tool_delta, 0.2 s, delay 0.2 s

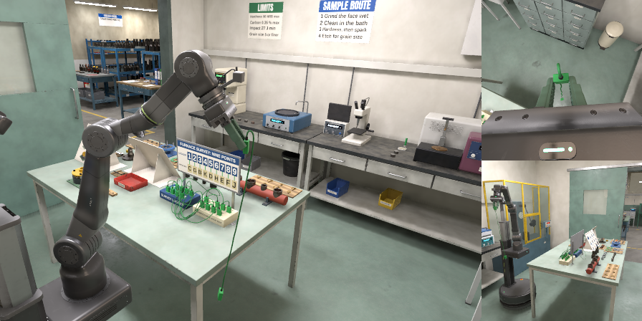R 12 253 778, 57 82 -9, -16 0 -99, 24. Base. Camera 948, 1 36 93, 100 -4 0

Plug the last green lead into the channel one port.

R500499499500500500476 B501576482
